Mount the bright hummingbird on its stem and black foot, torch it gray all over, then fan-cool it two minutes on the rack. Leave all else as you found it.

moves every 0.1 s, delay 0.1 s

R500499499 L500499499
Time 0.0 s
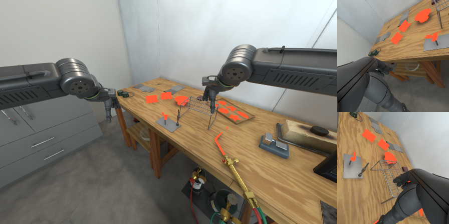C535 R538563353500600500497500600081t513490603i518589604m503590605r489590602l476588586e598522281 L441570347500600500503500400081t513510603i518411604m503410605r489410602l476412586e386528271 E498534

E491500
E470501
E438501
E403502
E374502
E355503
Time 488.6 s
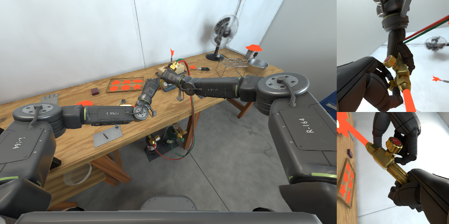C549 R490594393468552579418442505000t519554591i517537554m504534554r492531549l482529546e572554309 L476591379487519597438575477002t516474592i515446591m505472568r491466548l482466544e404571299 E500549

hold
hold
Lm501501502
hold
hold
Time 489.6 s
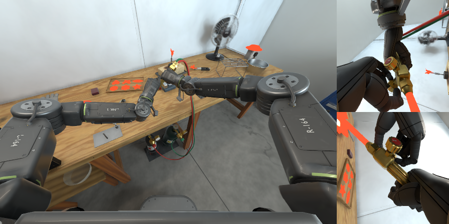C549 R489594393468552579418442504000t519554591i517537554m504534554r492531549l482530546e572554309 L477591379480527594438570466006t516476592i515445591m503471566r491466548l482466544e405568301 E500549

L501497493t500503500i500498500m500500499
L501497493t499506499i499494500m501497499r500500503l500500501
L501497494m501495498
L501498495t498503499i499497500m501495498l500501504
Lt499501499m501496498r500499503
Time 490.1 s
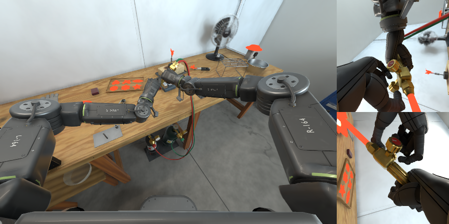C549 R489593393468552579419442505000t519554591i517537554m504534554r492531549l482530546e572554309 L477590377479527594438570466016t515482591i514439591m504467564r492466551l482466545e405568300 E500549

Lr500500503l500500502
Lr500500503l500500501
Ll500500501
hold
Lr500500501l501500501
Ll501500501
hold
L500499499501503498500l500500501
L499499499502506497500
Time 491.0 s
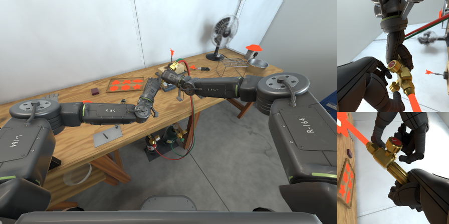C549 R489594393468552579419442505000t519554591i517537554m504534554r492531549l482530546e572554309 L477590376479527594438570466018t514482590i514439591m505464562r492466555l482467550e405569300 E500549

L497499500504511495500
L496499500506515493500
L495499501508517493500
L496500501511517493500e492506493
L497501502513515494500
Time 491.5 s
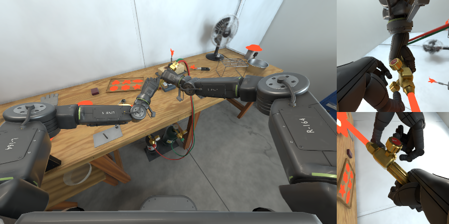C549 R489594393468552579419442505000t519554591i517537554m504534554r492531549l482530546e572554309 L477590377494523597439576478018t514482590i514439591m505464562r492466555l482467550e401570298 E500549

L498502502515514494500
L499502502514512495500
L500502501512509496500
L501500499508506498500
hold
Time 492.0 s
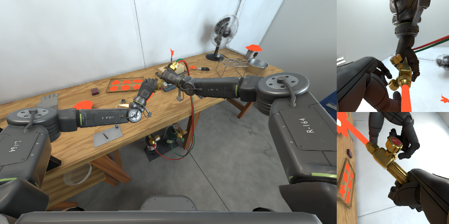C549 R489594393468552579419442505000t519554591i517537554m504534554r492531549l482530546e572554309 L476590378512506599443582502018t514482590i514439591m505464562r492466555l482467550e401573297 E500549

hold
hold
L500499499
hold
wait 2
L500499501
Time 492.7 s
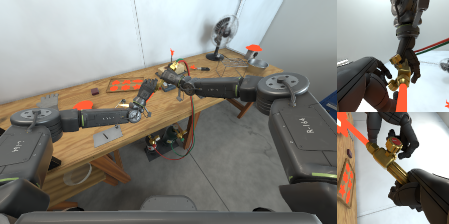C549 R489594393468552579419442505000t519554591i517537554m504534554r492531549l482530546e572554309 L476590378515502599444582507018t514482590i514439591m505464562r492466555l482467550e401574297 E500549

L501499503
L501499503
L501499502
hold
hold
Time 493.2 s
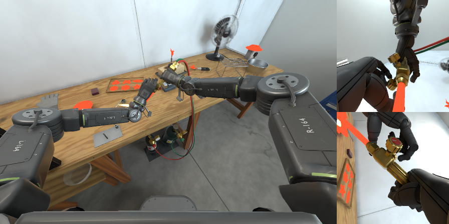C549 R489594393468552579419442505000t519554591i517537554m504534554r492531549l482530546e572554309 L476590380515502599444582507018t514482590i514439591m505464562r492466555l482467550e402574297 E500549

Lm500499500
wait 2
Lt500495500i500505500
hold
Li500505500
Li500505500
Lt500499500i500500501
Lt501498500i500499500
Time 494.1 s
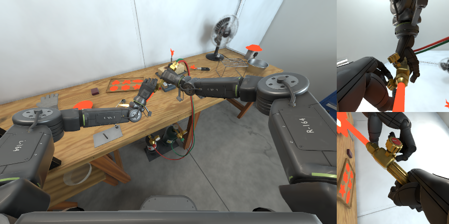C549 R489594393468552579418442505000t519554591i517537554m504534554r492531549l482530546e572554309 L476590380515502599444582507011t514477591i514444592m505463562r492466555l482467550e402574297 E500549

Lt501497500
Lt500497500
Lt500497500
Lt500501499i500502499
Lt500498498i501505498m500500498r500500498l500500498
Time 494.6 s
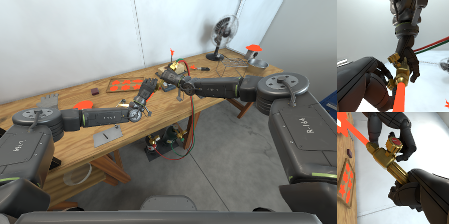C549 R489594393468552579419442505000t519554591i517537554m504534554r492531549l482530546e572554309 L476590380515502599444582507009t515475591i514443592m505463562r492466555l482467550e402574297 E500549

Lm500500497
Lt500497499r500500497l501500498
Lm500500497l501499498
Lr500500498
Lm500500497r500500498l500500498
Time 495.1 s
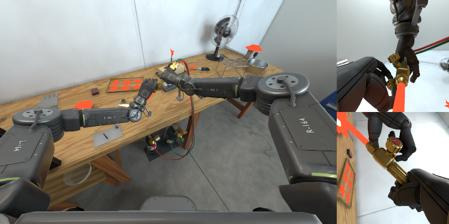C549 R489594393468552579418442505000t519554591i517537554m504534554r492531549l482530546e572554309 L476590380515502599444582507008t515474590i515445591m505463559r492466553l482467548e402574297 E500549

Li500504499r500500498l500500498
Lm500500498r500500498
hold
hold
Lm500500499r500499499l500499499
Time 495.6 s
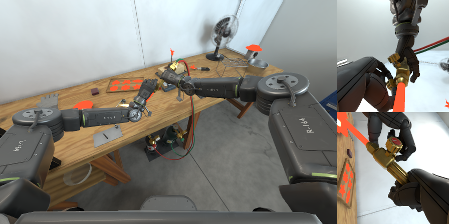C549 R489594393468552579418442505000t519554591i517537554m504534554r492531549l482530546e572554309 L476590380515502599444582507008t515474590i515445591m505463555r492466550l482466545e402574297 E500549

hold
hold
L500499500
L500499501
L501499502
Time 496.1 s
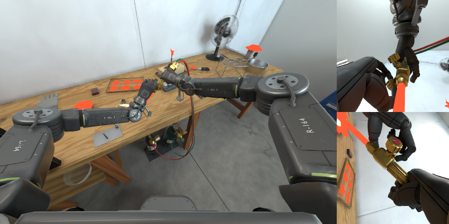C549 R489594393468552580418442505000t519554591i517537554m504534554r492531549l482530546e572554309 L476590380515502599444582507008t515474590i515445591m505463554r492465549l482465544e402574297 E500549

L501499503
hold
hold
hold
hold
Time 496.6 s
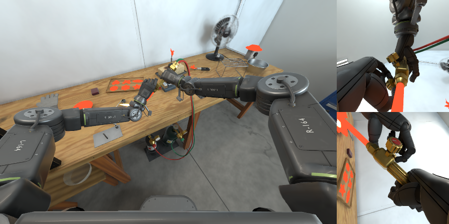C549 R490594393468552580418442505000t519554591i517537554m504534554r492531549l482529546e571554309 L477590381515502599444582507008t514474590i515445591m505463554r492465549l482465544e403574298 E500549

Lt501492497i501508497m500500501
Lt502486494i503513494
Li503513493m500500499r500499499l500500499
Lt502486493i502514493
Lt502486493r500499498
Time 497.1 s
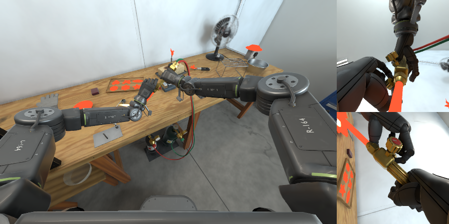C549 R489594393468552579418442505000t519554591i517537554m504534554r492531549l482529546e572554309 L477590381515502599444582507006t515473590i517447591m505463554r492465549l482465544e403574298 E500549

Lm500500499
Lt502484492i503514493
Lt502482490i503516491
Lt502481489i504517490
Lt502485492i502513493l500499499
hold
Lt501486492
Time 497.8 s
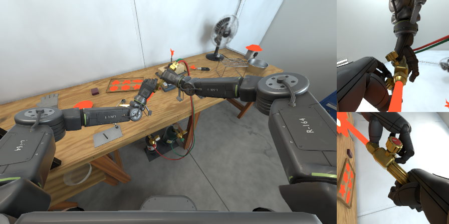C549 R489594393468552579418442505000t519554591i517537554m504534554r492531549l482530546e572554309 L477590381515502599444582507005t515473590i516448591m505462552r492464547l482465543e403574298 E500549

Lt501485491i499514492
Lt501483490i499515491
Lt502481489i499517489
Lt502480488i499518488
Lm500502505
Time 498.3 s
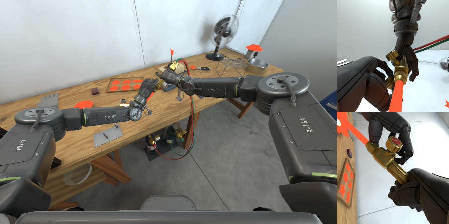C549 R489594393468551580418442505000t519554591i517537554m504534554r492531549l482530546e572554309 L477590381515502599444582507005t516472590i516448591m505462552r492464547l481464542e403574298 E500549

Lm500501506
Lm500500508
Lm500499509
Li504518487
Lm500499508
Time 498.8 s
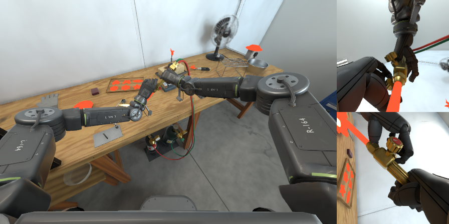C549 R489594393468552579418442505000t519554591i517537554m504535554r492531549l482530546e572554309 L477590381515502599443582507004t515472591i515448592m505463555r492464547l481464542e403574298 E500549

Lm500499508
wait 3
L500499498496498501500
L500499498493496502500
L500499498490494503500
L500499498489493503500
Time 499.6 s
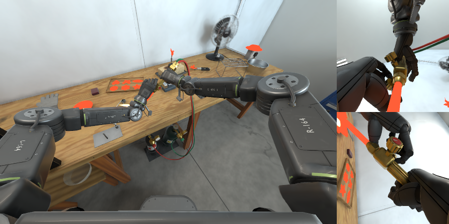C549 R489594393468552579419442505000t519554591i517537554m504535554r492531549l482530546e572554309 L477591381513505599443582503004t515472591i515448592m506463556r492464547l481464542e402574297 E500549

L500499498489492504500
L500499498489492504500
hold
L500499499494497502500
hold
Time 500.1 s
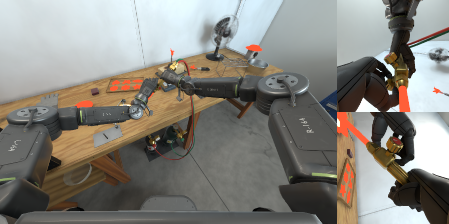C549 R489594393468552579418442505000t519554591i517537554m504534554r492531549l483530546e571554309 L476591381503518598440579488004t516473592i515448591m506463556r492464547l481464542e401572297 E500549

hold
hold
hold
L500499498497498501500
L500499498493495502500
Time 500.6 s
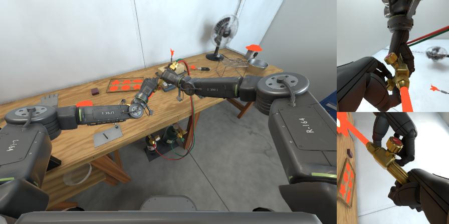C549 R489594393468552579418442505000t519554591i517537554m504534554r492531549l483530546e571554309 L476591381502520598439578485005t516473592i515448591m506463557r492464547l481464542e401572297 E500549

L500499498491493503500
L500500498489492503500e504489505
L500499498489492504500
L500500498489493504500
L500499498491495503500
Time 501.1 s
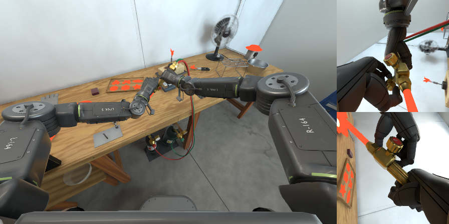C549 R489594393468552579418443505000t519554591i517537554m504534554r492531549l483530546e571554309 L476591381491533594438572469004t516472592i515449591m506463556r492464547l481464542e402568299 E500549

hold
hold
hold
hold
hold
L500499499497498500500
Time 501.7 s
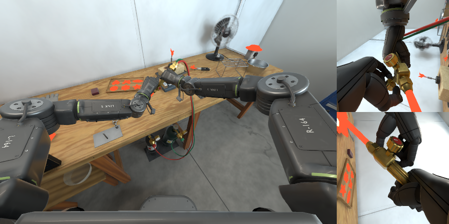C549 R489594393468552579418443505000t519554591i517537554m504534554r492531549l483530546e571554309 L476592381489537592438570464004t516472593i515449591m506463556r492464547l481464542e402567299 E500549

L500499499495496501500
L500499499492494502500
L500499499492494503500
L500499498493496502500
hold
